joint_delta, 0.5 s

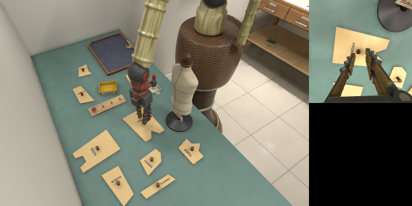R joints -25 40 19 92 1 28 0, 567 258 65, -1 0 -100, -41 91 1, 30. Torso joints 332. Base. Camera 783 824 852, -29 -59 -75, -89 45 -1

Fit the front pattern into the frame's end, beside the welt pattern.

R501505503498503492496500 B500500500
